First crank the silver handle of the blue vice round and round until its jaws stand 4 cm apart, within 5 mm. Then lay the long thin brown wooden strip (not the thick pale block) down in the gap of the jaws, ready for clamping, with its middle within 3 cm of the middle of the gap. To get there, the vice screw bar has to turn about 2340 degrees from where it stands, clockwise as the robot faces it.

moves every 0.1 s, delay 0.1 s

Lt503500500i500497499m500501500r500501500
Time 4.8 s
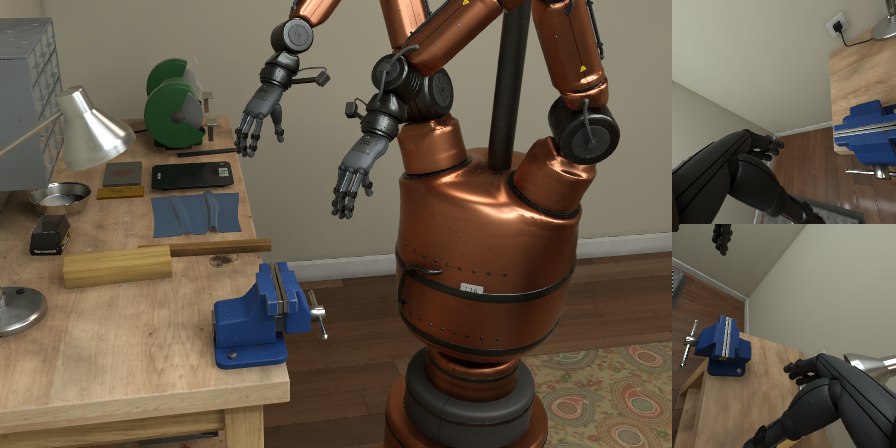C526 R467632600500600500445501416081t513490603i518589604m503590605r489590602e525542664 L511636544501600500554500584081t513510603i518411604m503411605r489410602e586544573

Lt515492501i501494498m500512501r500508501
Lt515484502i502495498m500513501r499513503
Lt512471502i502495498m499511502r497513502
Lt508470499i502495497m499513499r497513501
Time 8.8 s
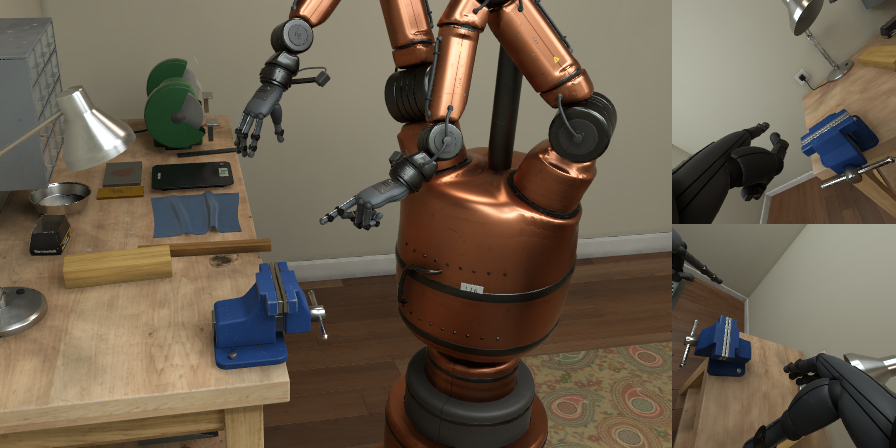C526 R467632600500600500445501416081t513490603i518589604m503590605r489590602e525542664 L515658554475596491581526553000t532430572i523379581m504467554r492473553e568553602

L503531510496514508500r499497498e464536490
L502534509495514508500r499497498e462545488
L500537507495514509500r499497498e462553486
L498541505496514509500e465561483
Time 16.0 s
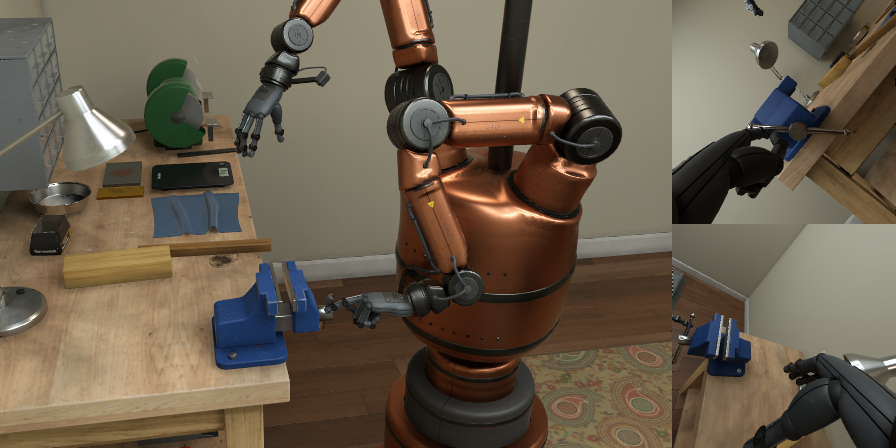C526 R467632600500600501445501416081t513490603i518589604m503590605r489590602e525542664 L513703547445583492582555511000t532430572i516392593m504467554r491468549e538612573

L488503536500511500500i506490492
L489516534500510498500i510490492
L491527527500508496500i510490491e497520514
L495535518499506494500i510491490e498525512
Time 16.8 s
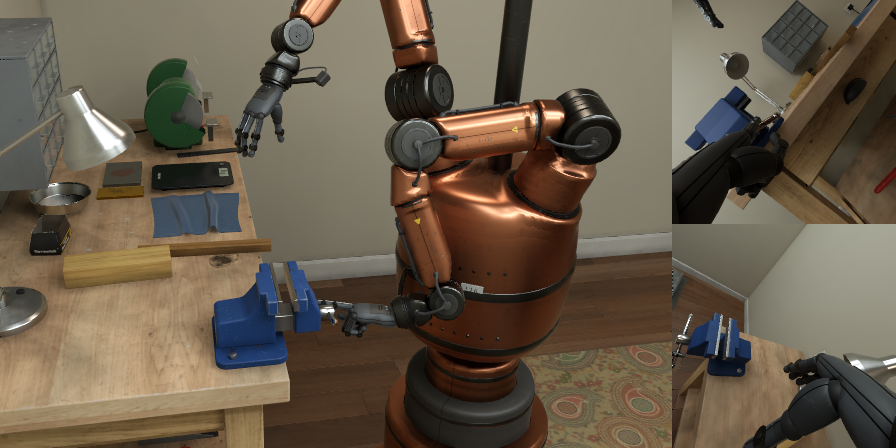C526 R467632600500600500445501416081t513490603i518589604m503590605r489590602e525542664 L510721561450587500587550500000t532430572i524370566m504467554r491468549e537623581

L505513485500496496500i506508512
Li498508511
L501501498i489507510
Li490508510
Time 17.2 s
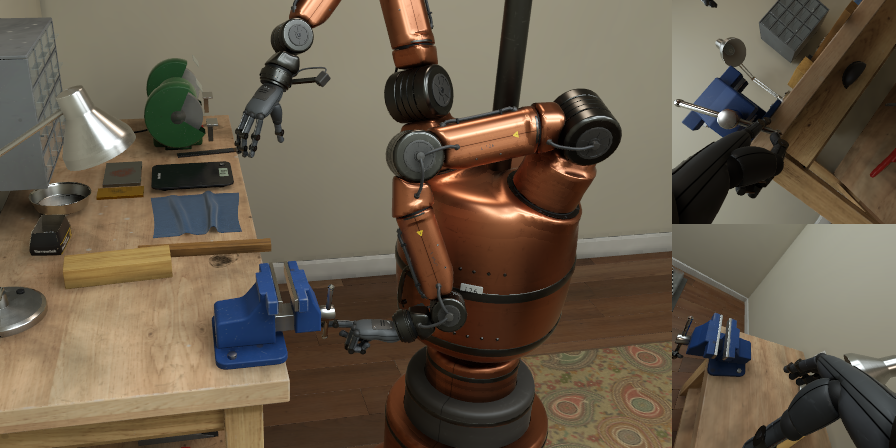C526 R467632600500600501445501416081t513490603i518589604m503590605r489590602e525542664 L512726556453588498588547503000t532430572i530379579m504467554r491468549e538628577

Li490508509
Li490507507
Li491502501
Li493496495
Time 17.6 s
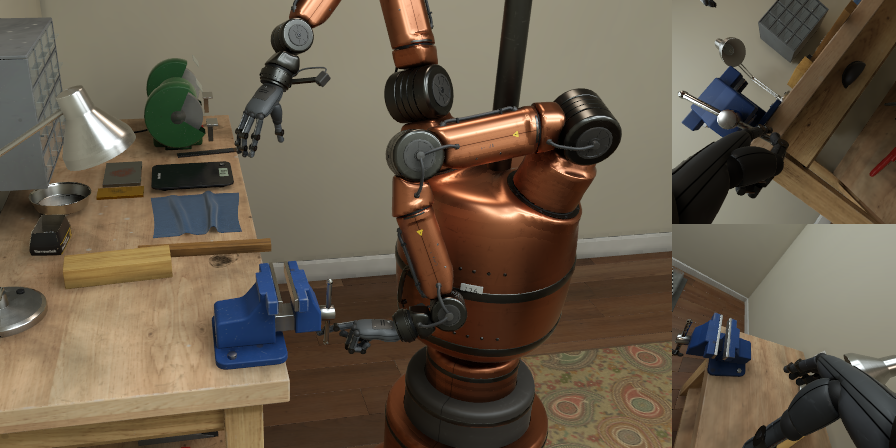C526 R467632600500600501445501416081t513490603i518589604m503590605r489590602e525542664 L512726556454589498589546503000t532430572i520385587m504467554r491468549e538627577

L501500496501498500500i497495494
L504501488501496500500i503493492
L507499478500493500500i508493491
L509492470500491501500i508493490
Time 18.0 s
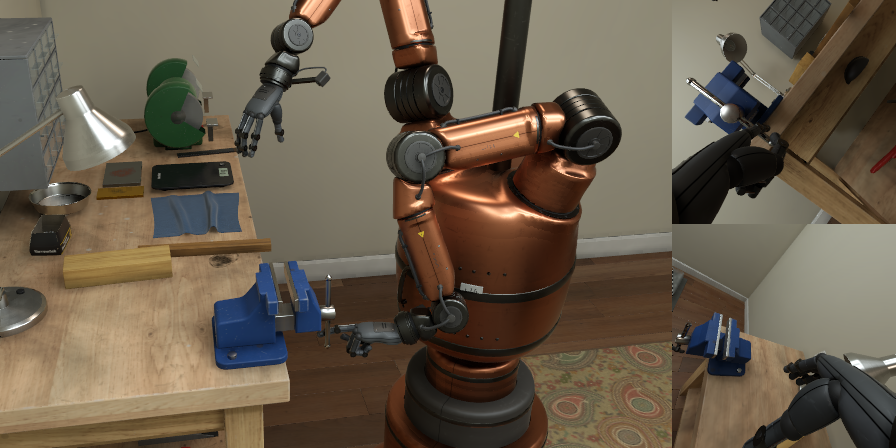C526 R467633600500600500445501416081t513490603i518589604m503590605r489590602e525542664 L513726553455589496589546506000t532430572i523381582m504467554r491468549e539628576

L510481469500490503500i502494492e502489487
L508470473500491505500i491495495
L504462482500494507500i491496497
L501457493500498508500i491495496
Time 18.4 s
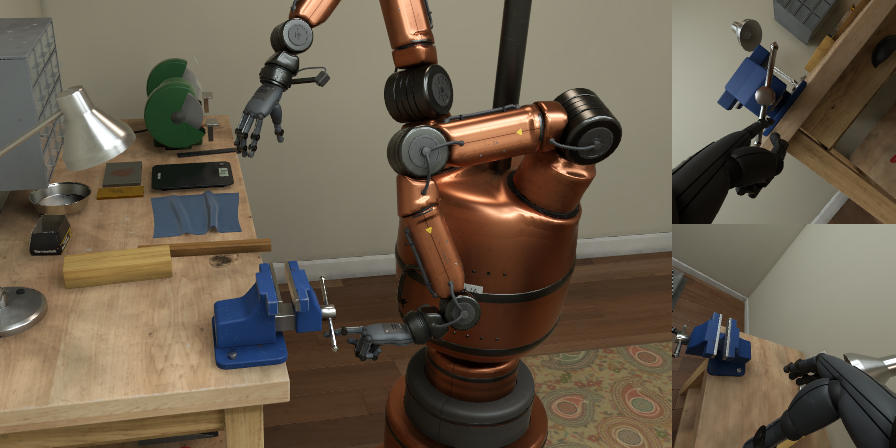C526 R467632600501600500445501416081t513490603i518589604m503590605r489590602e525542664 L516716542452587489586549515000t532430572i531382584m504467554r491468549e539621571

L497458505500501508500i491493492
L493464518501505507500i492492490e497476512
L491473529501508506500i491496495e496483517
L490485535500510504500i495496495e496492519
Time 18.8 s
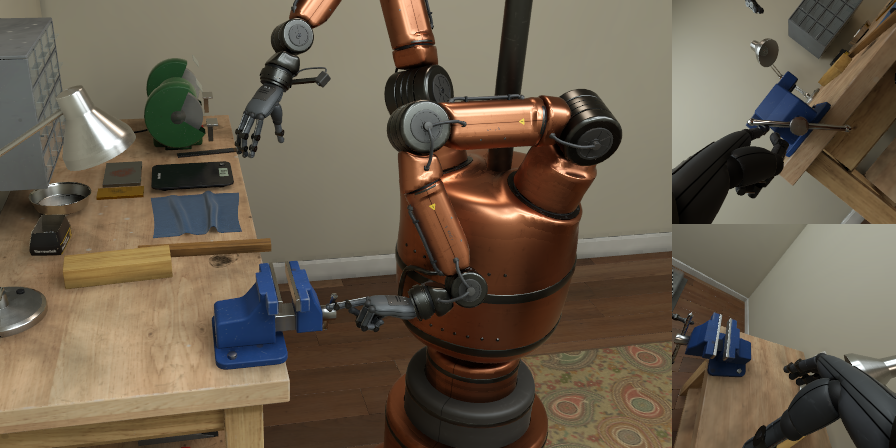C526 R467633600501600501445501416081t513490603i518589604m503590605r489590602e525542664 L515702548445583493582556511000t532430572i515380583m504467554r491468549e538611575

R500499500 L489498537500511501500i504496496e496499520
L489512535500510499500i510496496e496508519
L491523530500509497500i510496496e497517515
L494533521499507495500i510497496e498522512
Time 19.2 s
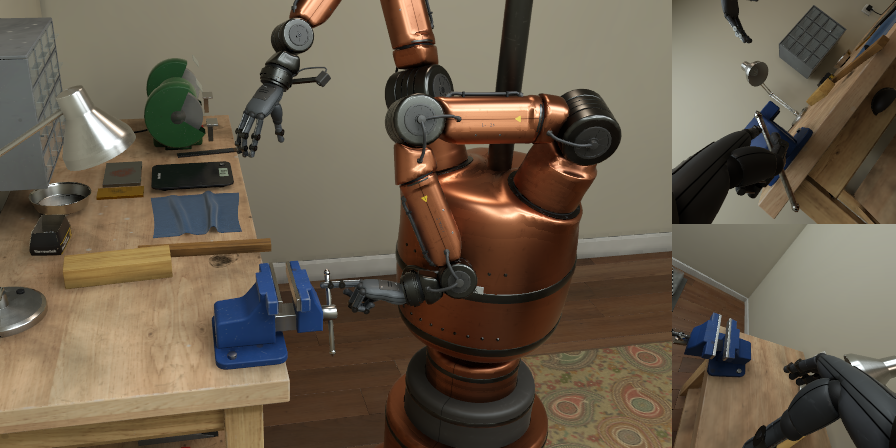C526 R468632600500600501445501416081t513490603i518589604m503590605r489590602e525542664 L511706561445583501583555501000t532430572i514375574m504467554r491468549e537614581

L497538510499504493500i510499498e500527505
L501540497500500493500i509502504e502527496
L505537485500496493500i509506508e503523491
L508529475500492493500i507508511e504518488
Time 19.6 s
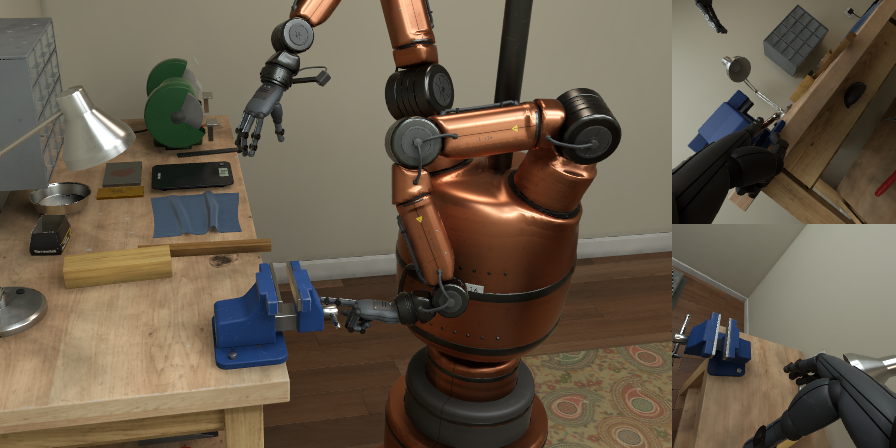C526 R467632600500600500445501416081t513490603i518589604m503590605r489590602e525542664 L512719562449586501586551499000t532430572i526372570m504467554r491468549e537623581

R500500500 L511517467500490495500i500508511
L512504464500489497500i489507511
L512492464500489500500i489507510
L510478468500490503500i490505508
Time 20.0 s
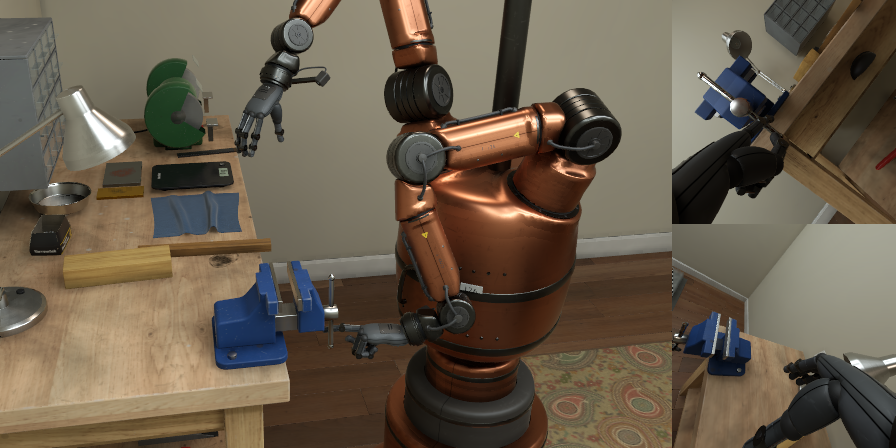C526 R467632601500600500445501416081t513490603i518589604m503590605r489590602e525542664 L516724548453588493588547510000t532430572i536384583m504467554r491468549e539627573

L508468476501492505500i490502505
L504461487501495506500i491499501e499473496
L499459499500499506500i492491493e497474504
L494462513500503506500i493489491
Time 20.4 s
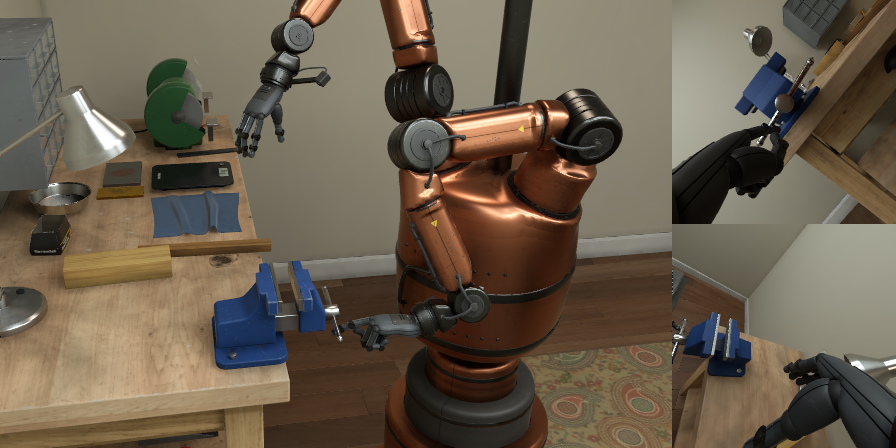C526 R467632600500600501445501416081t513490603i518589604m503590605r489590602e525542664 L518712542449586489584552515000t532430572i530395594m504467554r491468549e539620571

L491468523500506506500i492489491
R500500500 L488478531500509505500i492489491
L487490537501510503500i493490491
L487505537501511500500i503490492
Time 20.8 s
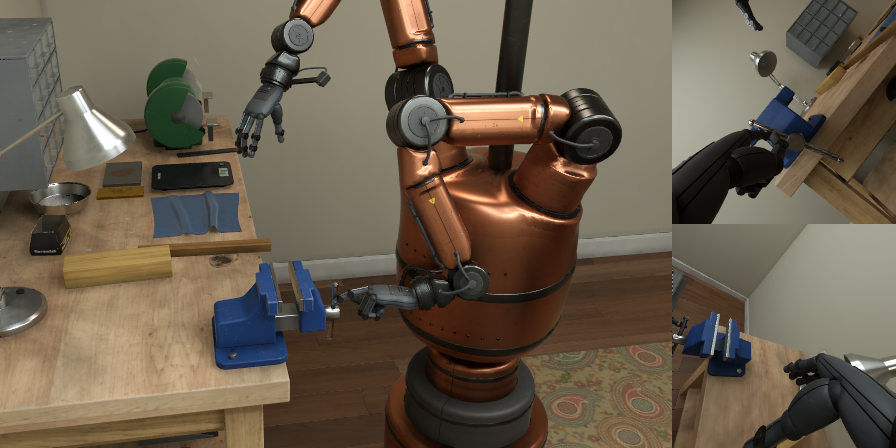C526 R467632600500600501445501416081t513490603i518589604m503590605r489590602e525542664 L515701552444583494582556508000t532430572i512391591m504467554r491468549e538612576

L489518533500510498500i510490492e496513520
L492529527500508496500i510490491e496520517
L496536516499505494500i510491490e499525509
L500539503499502493500i510496495e501527501
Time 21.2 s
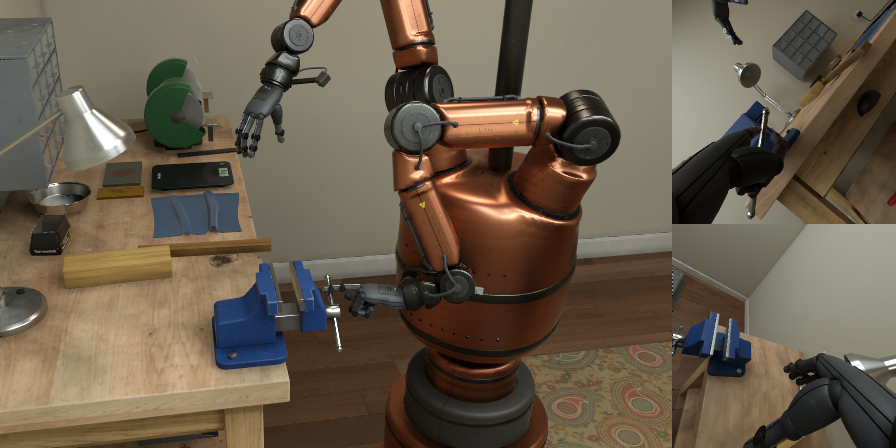C526 R468632600500600501445501416081t513490603i518589604m503590605r489590602e525543664 L512710563446584501584554500000t532430572i512375575m504467554r491468549e537616583

L503538491499498493500i509503505
L507532479500494493500i509507512
R499500500 L510524471500492494500i509508512e507511472
L512512464500490496500i501507512e508503467
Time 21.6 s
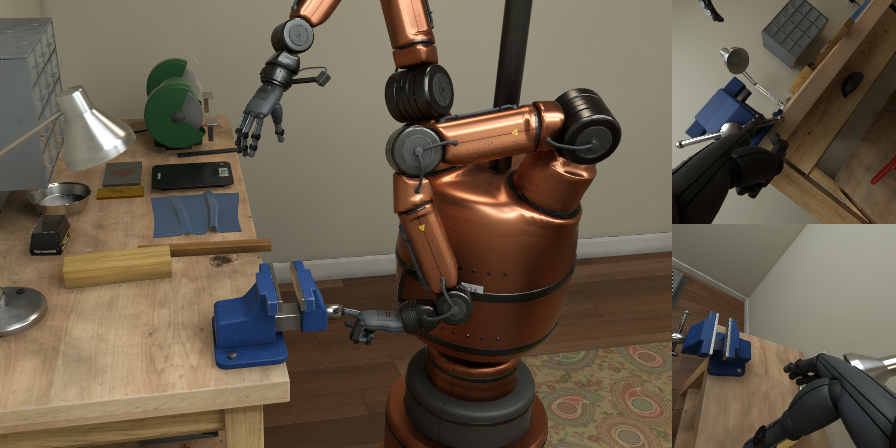C526 R467632600500600500445501416081t513490603i518589604m503590605r489590602e525542664 L514723559452588498588548503000t532430572i532371567m504467554r491468549e538627580

L512499463501489498500i489506511
L511485466501489501500i489506511
L509473472500491503500i489506510
L505464481500494505500i491498500
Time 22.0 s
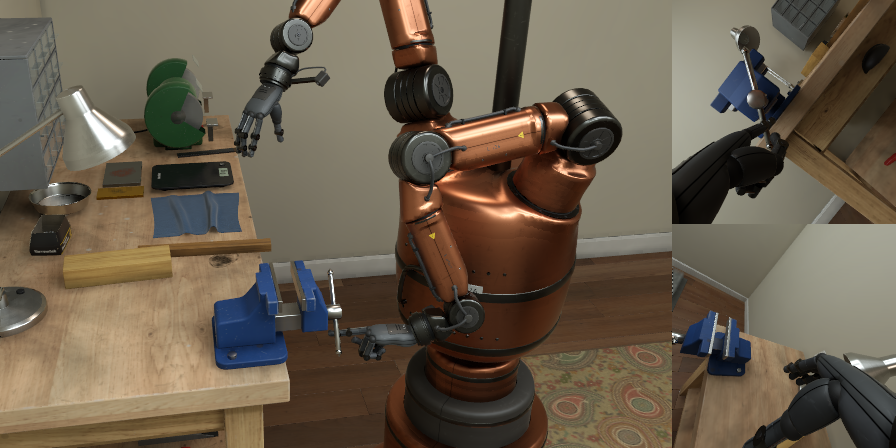C526 R467632600501600500445501416081t513490603i518589604m503590605r489590602e525542664 L518721545452588491587548513000t532430572i536384585m504467554r491468549e540625569

L501460494500497506500i491495496e498473499
L497460507500501507500i492494496e497473508
R501500501 L493464519500505507500i492495496
L490473528501508506500i492495495
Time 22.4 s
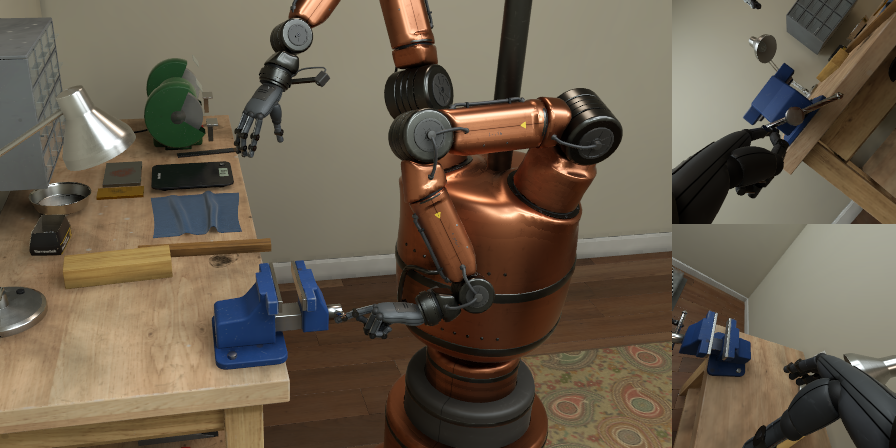C526 R467632600500600501445501416081t513490603i518589604m503590605r489590602e525542664 L519706544447584490583554513000t532430572i524393594m504467554r491468549e539615569

L488485534501510504500i492495495
L488499538500510501500i497490492
L488512536500510499500i508489492
L490524531500510497500i509489492e495517518
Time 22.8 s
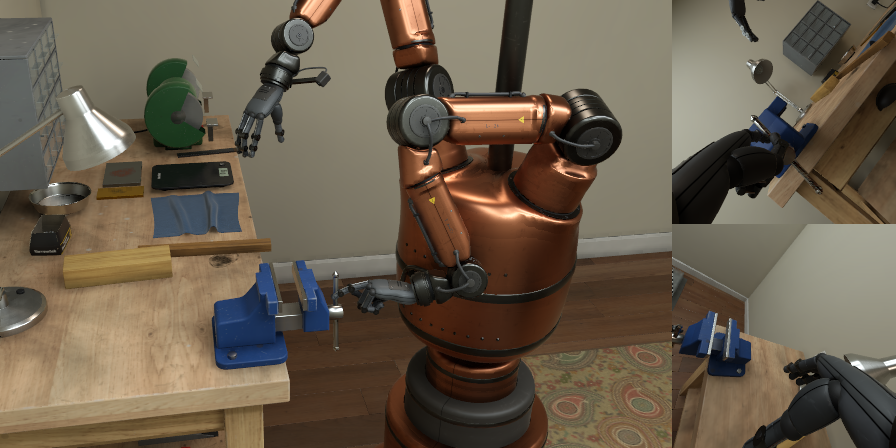C526 R468632600500600501445501416081t513490603i518589604m503590605r489590602e525542664 L515703559444583499583556503000t532430572i508387587m504467554r491468549e538612576

R499500501 L493534522499507494500i510490491e497523514
L498539510499503493500i510492490e499526507
L503539496500500493500i510496495
L506535484500497493500i509503506
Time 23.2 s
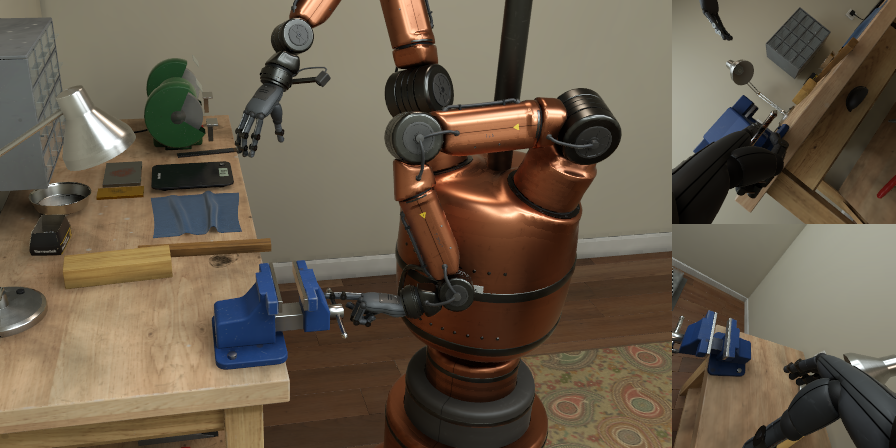C526 R467632600500600500445501416081t513490603i518589604m503590605r489590602e525542664 L514716564449586501586551499000t532430572i516372569m504467554r491468549e537620579

L509527475499493494500i509508512
L512517467500490496500i506507512
R500500499 L513505463501489498500i496507511
L512490464501489500500i489506511e504493483
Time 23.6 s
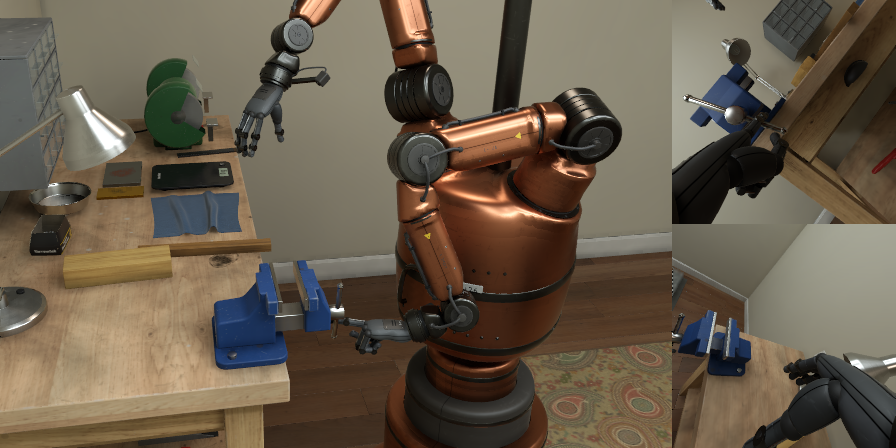C526 R467633600500600500445501416081t513490603i518589604m503590605r489590602e525542664 L518725552453588495588547508000t532430572i539376573m504467554r491468549e540628571

L510480469500490502500i489506511e502485487
L508476477501492503500i490505508e502484489
L504478485502495504500i490504506
L501487493i491497499
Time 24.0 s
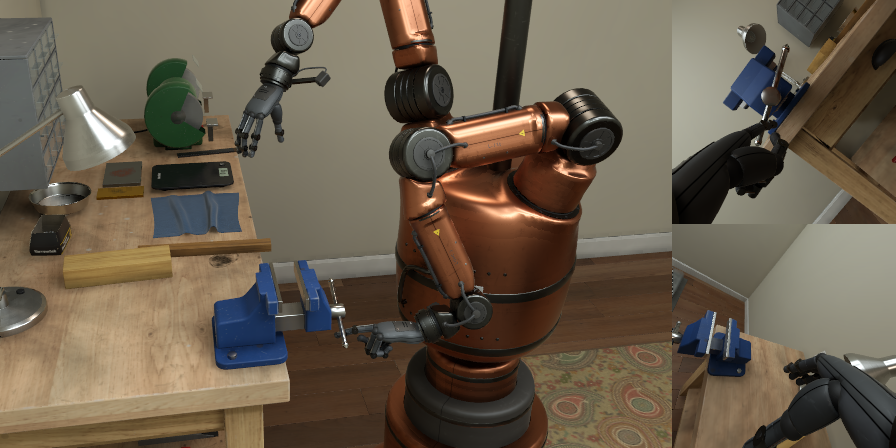C526 R467632600500600501445501416081t513490603i518589604m503590605r489590602e525542664 L521717542451587490585550516000t532430572i531388589m504467554r491468549e540622567

Li492491491
Li492490490
R500499500 Li491492491
Li491492489
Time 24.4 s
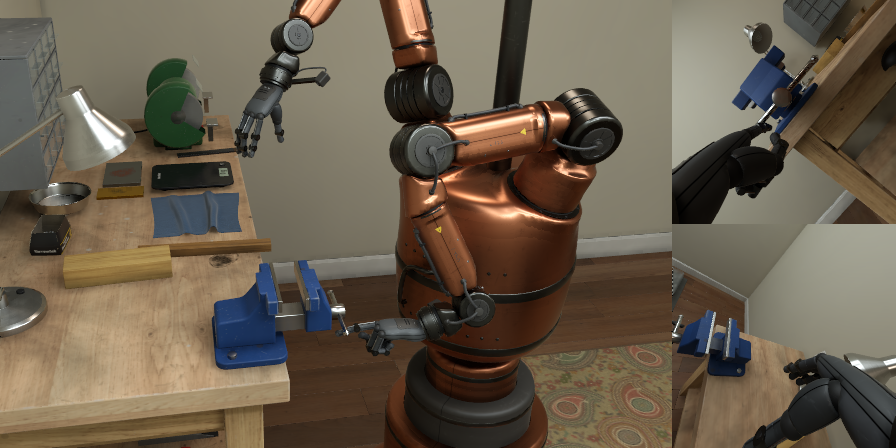C526 R467632600500600500445501416081t513490603i518589604m503590605r489590602e525542664 L521716542451586490585550517000t532430572i522381583m504467554r491468549e540621567

hold
Li500497495
Li508497496
Rr500499500 Li510497496
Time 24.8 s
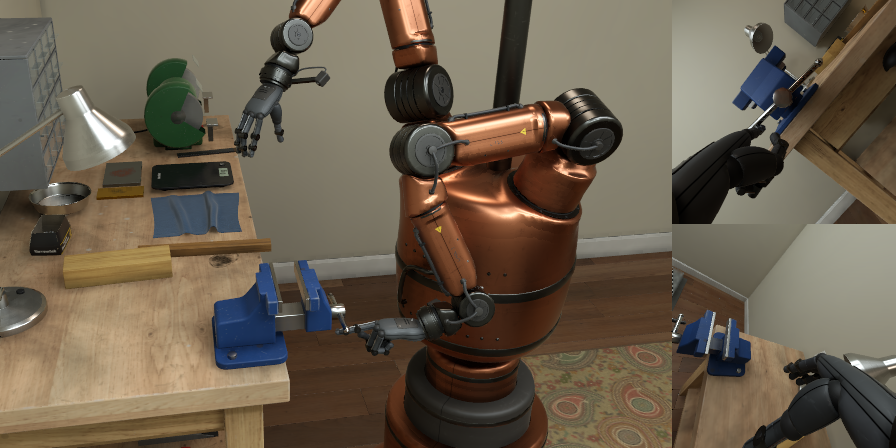C526 R467632600500600501445501416081t513490603i518589604m503590605r489590602e525542664 L521716542451586490585550518000t532430572i518377578m504467554r491468549e540621567

Ri501500500m501500500r500485501 Li510497496
Ri502500500r501459492 Li510498495
Rm502500500r502448467 Li508499496
Rr502464457 Li503501500
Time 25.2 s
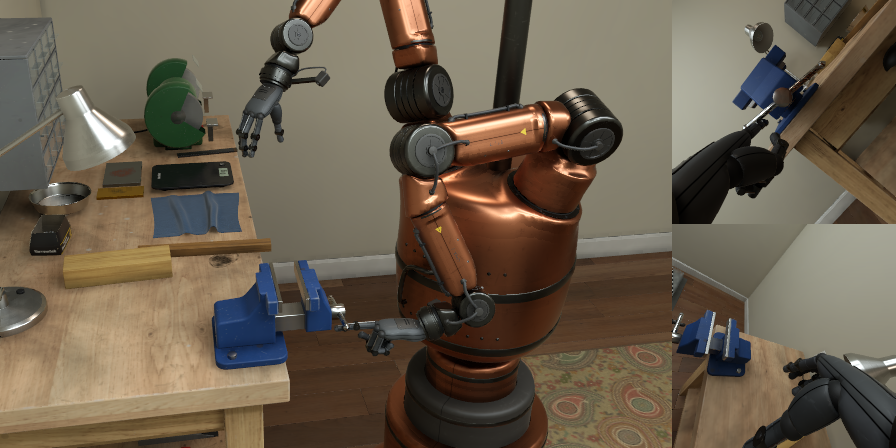C526 R467632600500600501445501416081t513490603i519589604m504590605r490559599e525542664 L521716542451586490585550518000t532430572i527376577m504467554r491468549e540621567

Rr502485467 Li496504506
Li490505507
Rr500499494 Li490504506
R500501500t500504501i500495501m500495500r500501496 L502500500i497501502
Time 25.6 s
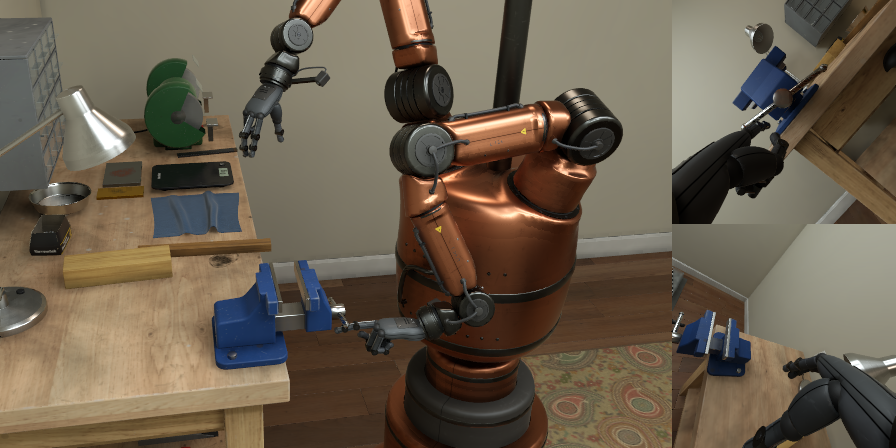C526 R467632600500600500445501416081t513489603i520589604m505590605r492533559e525542664 L520715542450586490584551518000t532430572i522380582m504467554r491468549e540621567

R494506501498505500500t500512501i500487501m500488500 L511501502i501499499
R486511503497511500500t500509501m500488500 L521501505i503499498
R481515505496514501500i500496500m500495500 L525499501
R480516505496515501500t500504500i500498500m500496500 L525495494
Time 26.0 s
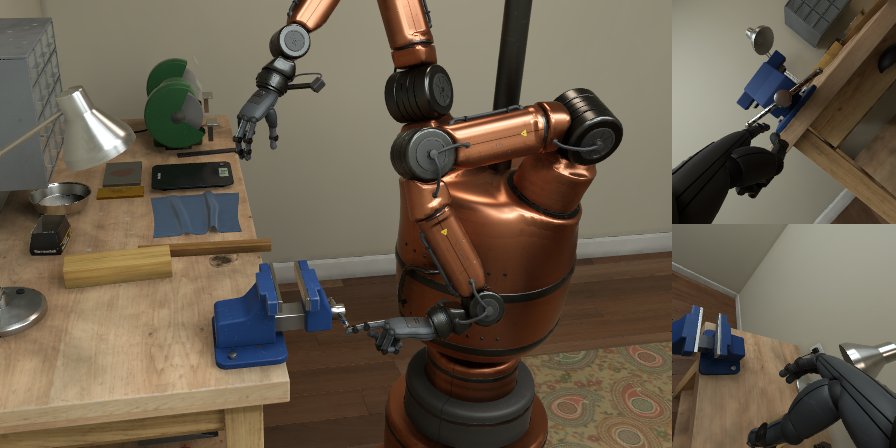C526 R463636601500600497437498423066t513499605i520577605m505578605r492534556e523542662 L526715543450586490584551518000t532430572i522380582m504467554r491468549e541623566

R480516505496515501500t500507501i500497500r500500499 L524493491500500499500
R482515505496514501500t500502500i501500500m500499500 L519492488e508495483
R485513505497512501500t500510500i500496500m500495500r500500498 L512490486e509491481
R487511504497511501500t500499500i500499500m500499500r499500500e486505499 L508489483
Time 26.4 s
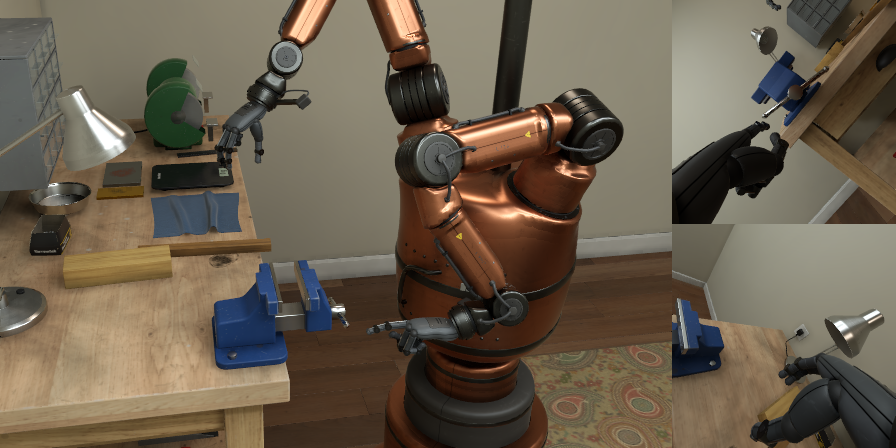C526 R454643603497600491420492440058t513505605i520575606m505575605r492534555e515545659 L536712537451587490585550518000t532430572i523380581m504467554r491468549e543622558

R487511504497511501500i500501500r500500501e483506501 L508489483
R487513505497512501500i500502500m500502500 L508489483
R483517506495516501500t500498499 L510486477
R479522508494520501500 L513480469500500501500
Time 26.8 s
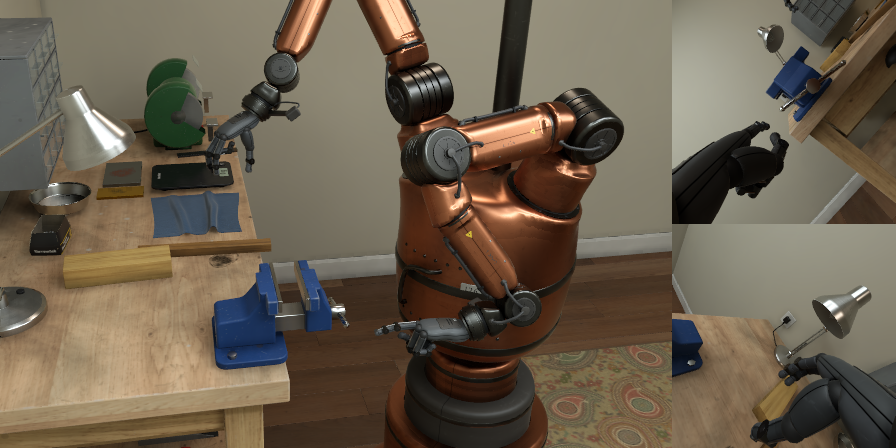C526 R448649605493599486410488457060t513503605i520575606m505575605r492534556e507549661 L539706528451587490585550518000t532430572i523380581m504467554r491468549e546619553

R479526510494523501500 L513480470
R480528511493524501500 L510485477e505494491
R483528512493525501500 L506491487
R486527513493526502500 L502496495
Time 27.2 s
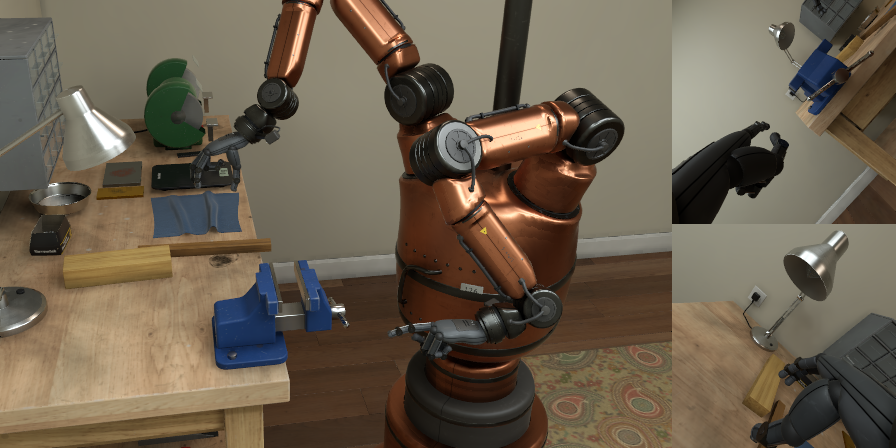C526 R440660609486597480402484488060t513503604i520575606m505575605r492534556e495559667 L543700518450586490584551518000t532430572i523380581m504467554r491468549e548616549

R490525513493525502500
R494523514493525502500 L501500500
R497522515493526502500
R500521515493525502500
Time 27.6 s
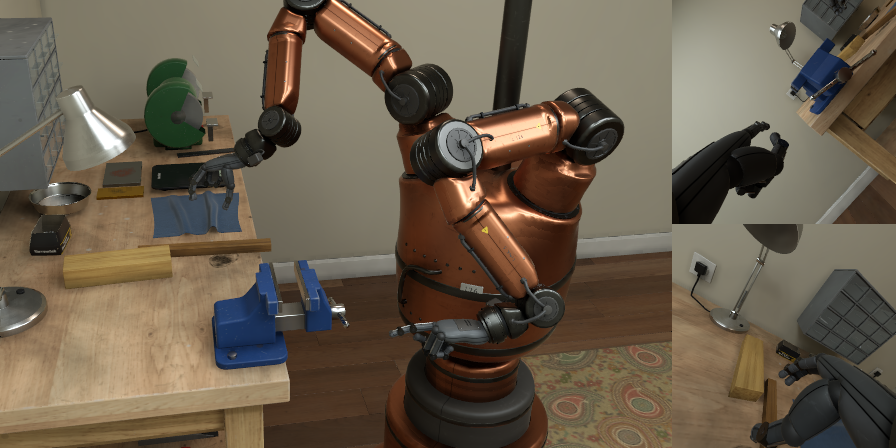C526 R436672616474594477407482533060t513503604i520575606m505575605r492534556e481580673 L543699517450586490584551518000t532430572i523380581m504467554r491468549e548615548

R504521516493525501500
R508519517493525501500
R512518518493526502500
R515517518493526502500
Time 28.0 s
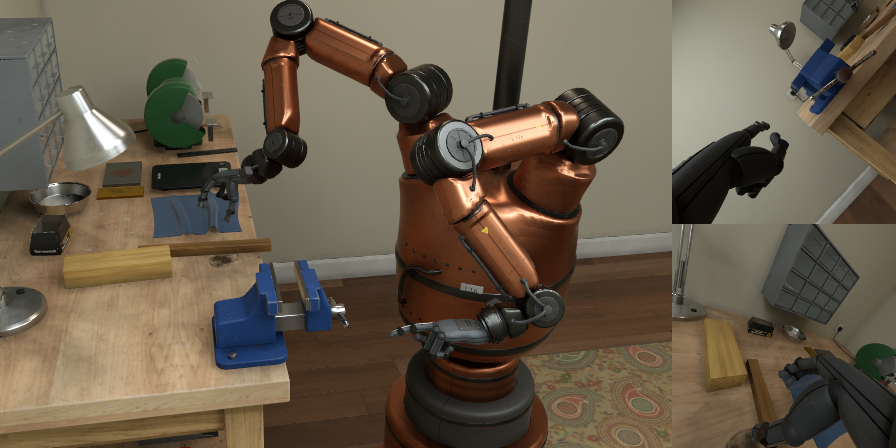C526 R439681623463590479428486568060t513503604i520575606m505575605r492534556e476595675 L543699517450586490584551518000t532430572i523380581m504467554r491468549e548615548

R517517519493525501500
R518517519493525501500
R520516519493525502500e497526503
R521516519493524502500e499523504
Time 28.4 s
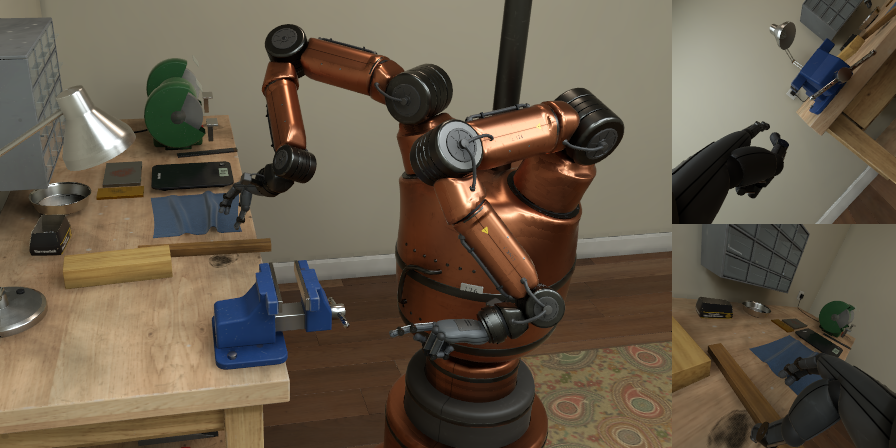C526 R447688632454587486459493591060t513503604i520575606m505575605r492534556e474608676 L543700517450586490584551518000t532430572i523380581m504467554r491468549e548615548

R519514516494521501500e500519505
R514510513496516501500e501516504
R508505508497509501500e502510503
R503502502499503500500e501504504
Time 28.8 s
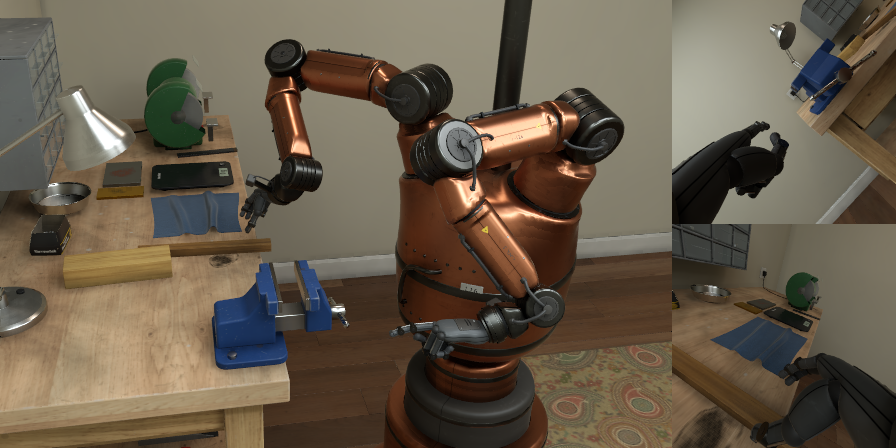C526 R453693637449586491483500598060t513503604i520575606m505575605r492534556e475615678 L543700517450586490584551518000t532430572i523380581m504467554r491468549e548615548

Re500502500
R500500500
Rt500503500m500499500
R500506500t500507500i500491500m500495500
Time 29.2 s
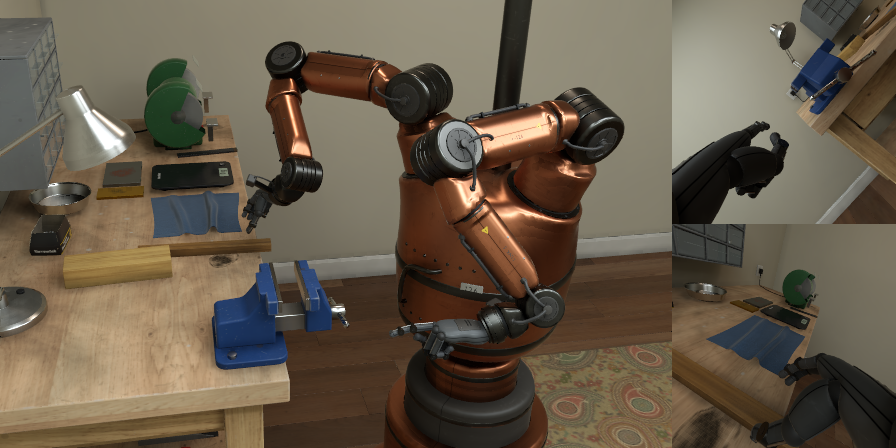C526 R453693637449586491483500599060t513503604i520575606m505575605r492534556e475615678 L543700517450586490584551518000t532430572i523380581m504467554r491468549e548615548

R500516499
R500522498t500506500i500496500m500495500
R500524499t500504500i500498500m500495500
R500523500t500504500i500498500m500498500
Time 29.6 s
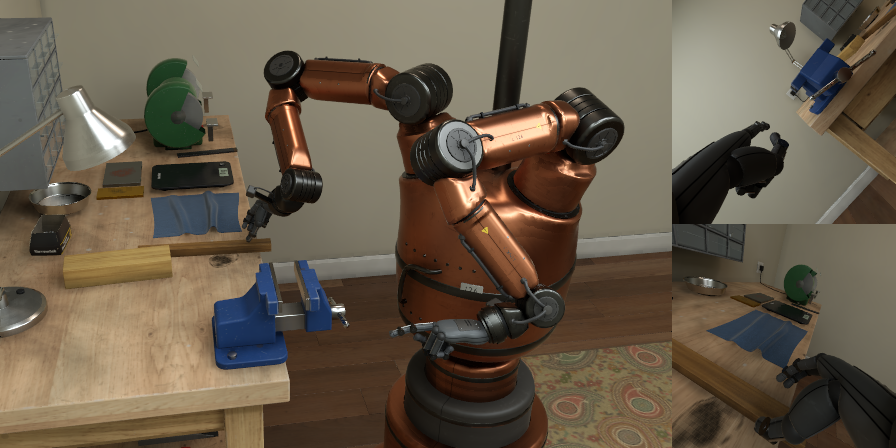C526 R453700637449586491483500599047t513510604i520568606m505570605r492534556e474620677 L543700517450586490584551518000t532430572i523380581m504467554r491468549e548615548

R500519500t500511499i500493499m500495499r500500498
R500513500t500505500i500497500m500497500r500500499
Rt500498500i500501500m500499500r499500500
Rr500500501
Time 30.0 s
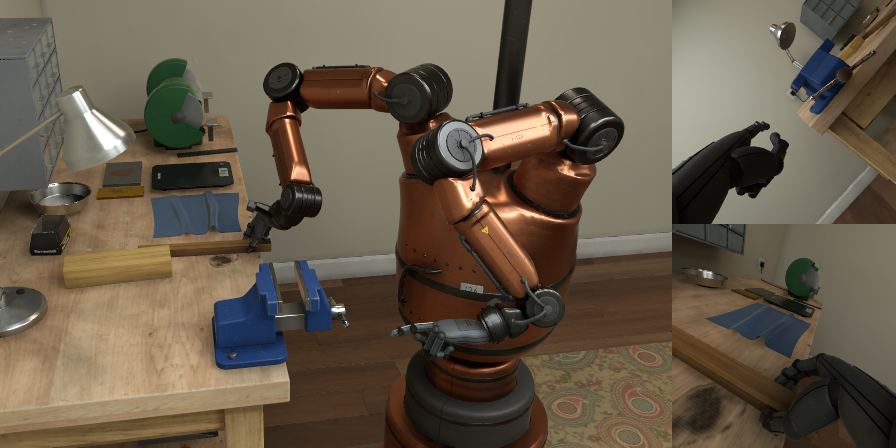C526 R453707637449586492483499599035t513517604i520564605m506566605r492534554e474626676 L543699517450586490584551518000t532430572i523380581m504467554r491468549e548615548

hold
Rr500500501
Rt500505500i500495500m499496501
hold
R500501499i500495500
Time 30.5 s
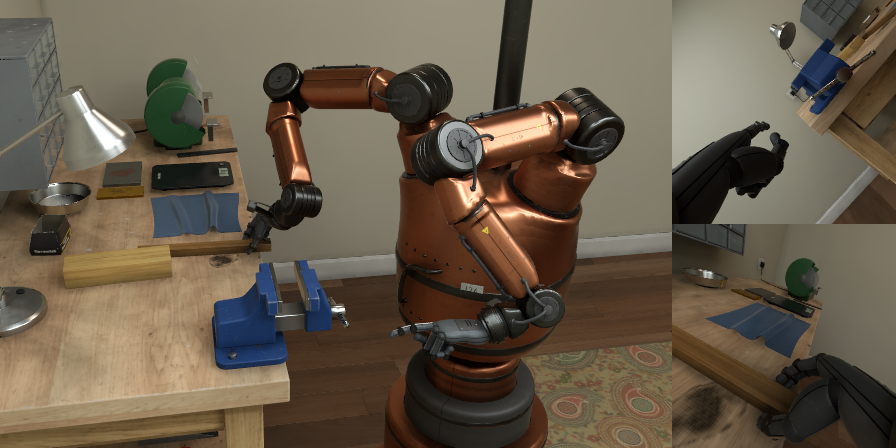C526 R453707637449586492483499599037t513515604i520563605m506565605r492534556e474626676 L544700517450586490584551518000t532430572i523380581m504467554r491468549e548615548

R500501499t500504500i500495500m500495500
Ri500495500m500495500
Rt500503500i500495500m500495500
Rt500498500i500500499m499495500
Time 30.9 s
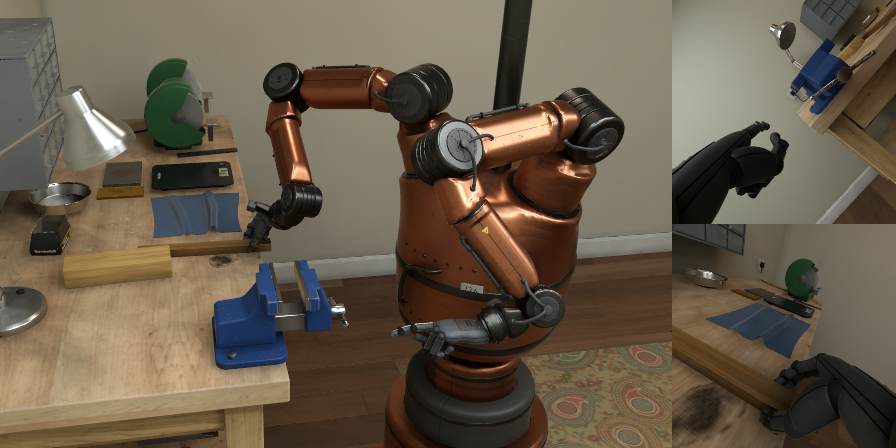C526 R453707637449586492483499599030t513518604i520559606m506563605r491534556e474626676 L543700517450586490584551518000t532430572i523380581m504467554r491468549e548615548

Rm499495500
Rm499494500
Ri500501500
Ri500502501m499494500
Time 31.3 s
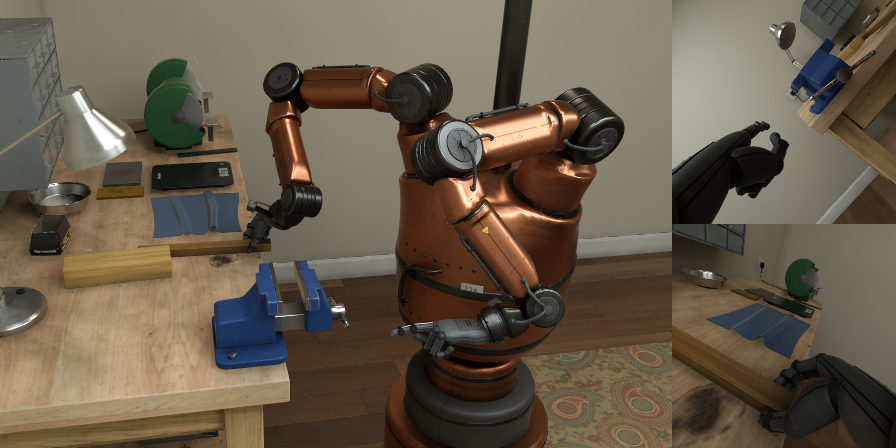C526 R453707637449586492483499599030t513516604i520559605m506559606r491534556e474626676 L543699517450586490584551518000t532430572i523380581m504467554r491468549e548615548

Rm500494500
hold
Rt500504500i500498500m499497499
Rt501517497i499492498m499493497r500500498
Rt502527492i498486496m499488494
